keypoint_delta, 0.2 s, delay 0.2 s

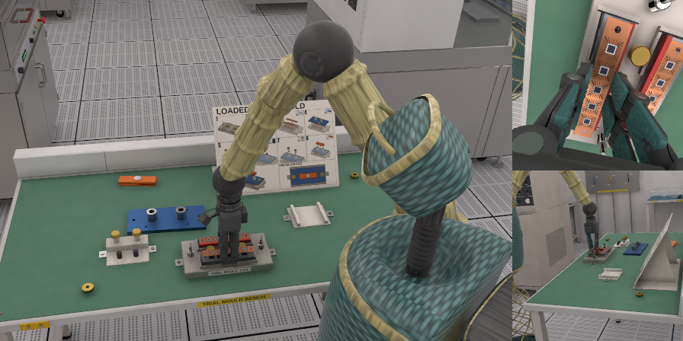R -47 1047 1168, -1 100 0, -18 -1 98, 24. Base. Camera 1122, 2 56 83, 100 -3 0

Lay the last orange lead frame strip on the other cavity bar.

R499505501500500505501501495
